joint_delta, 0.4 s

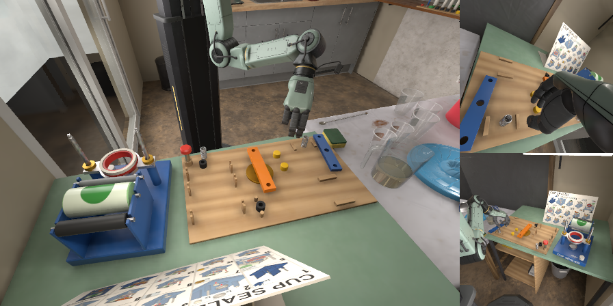R joints -17 2 108 -37 -98 67, 528 14 883, 0 -1 -100, 51 -86 1, 30, tips 19 32 149, 31 81 150, 8 81 150, -14 48 80. Torso joints 720. Camera 851 -519 1328, -57 44 -69, 62 79 -1

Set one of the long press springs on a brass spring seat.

R449533436500498557501t499500500i500500501m500500501r500500500
